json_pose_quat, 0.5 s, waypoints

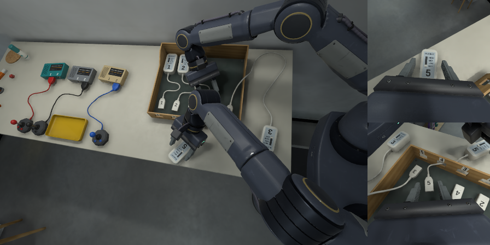R 545 -224 38, -39 61 -69, 84 54 0, 45. L 626 -14 39, 36 51 -78, 82 -58 0, 68. Camera 484 75 672, 22 -28 -94, -97 -18 -17
{"right": {"position": [0.545, -0.224, 0.038], "rotation": [0.345, -0.439, -0.808, -0.188], "gripper": 0.045}, "left": {"position": [0.626, -0.014, 0.039], "rotation": [0.154, -0.837, -0.433, -0.296], "gripper": 0.068}}

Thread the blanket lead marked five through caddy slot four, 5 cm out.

{"right": {"position": [0.544, -0.222, 0.018], "rotation": [0.344, -0.440, -0.808, -0.188]}, "left": {"position": [0.626, -0.013, 0.017], "rotation": [0.153, -0.837, -0.433, -0.296]}}
